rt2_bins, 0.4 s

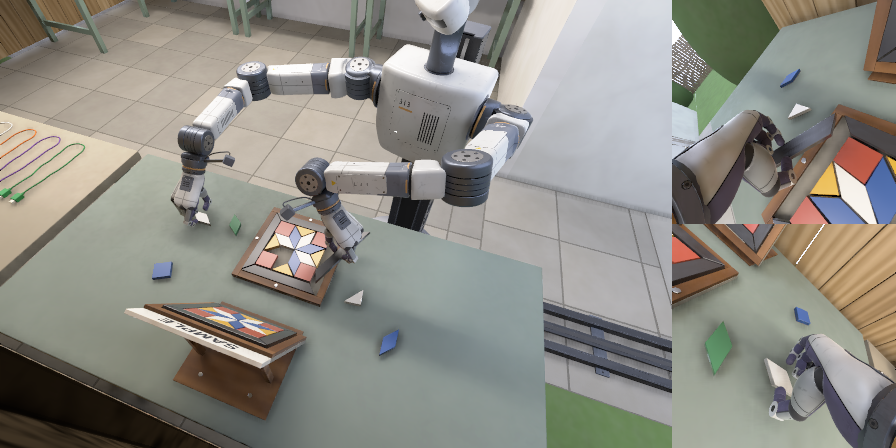R 631 -422 13, 0 0 -100, 97 25 0, 23, tips 16 20 106, 16 73 108, 7 43 74, -10 40 66, -21 39 60. L 548 3 57, 0 0 -100, -20 -98 0, 10, tips 17 -29 107, 18 -63 109, 7 -45 63, -10 -42 56, -22 -41 51. Base. Camera 972 234 786, -54 -31 -78, -53 85 3

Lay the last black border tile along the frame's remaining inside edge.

0 128 128 128 128 128 128 194 128 128 128 128 128 128 128 128 128 128 128 128 128 128 128 136 108 120 127 127 190 255 128 128 128 128 128 128 128 128 128 128 128 128 128 128 128 128 128 128
